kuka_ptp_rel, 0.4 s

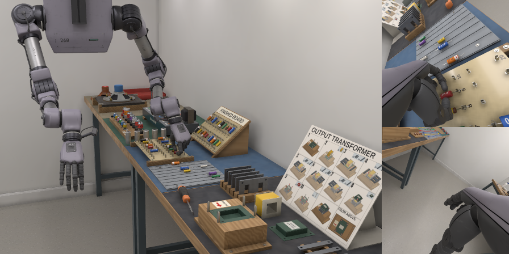R joints 26 -12 61 164 51 -172, 621 -38 901, 0 -1 -100, 100 0 0, 96, tips 15 -12 123, 26 105 124, 5 106 125, -16 106 122, -40 102 103. L joints -42 24 110 2 -49 38, 197 404 831, -24 -4 -97, -91 -35 23, 6, tips 15 -32 108, 22 -62 109, 5 -45 63, -12 -42 56, -28 -40 51. Torso joints 606. Base. Camera 2176 -24 1516, -94 23 -27, 24 97 1

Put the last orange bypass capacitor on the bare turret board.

L: PTP_REL {A1 -2.51, A2 4.26, A3 4.87, A4 3.04, A5 -1.01, A6 -0.06}
L: GRIP(5.4)
L: SET_thumb({thumb_x -0.1, thumb_y 1.1, thumb_z 0.0})
L: SET_middle({middle_x 0.0, middle_y 2.2, middle_z 8.3})
L: SET_ring({ring_x 0.0, ring_y 1.6, ring_z 6.8})
L: SET_little({little_x 0.4, little_y 2.1, little_z 6.2})
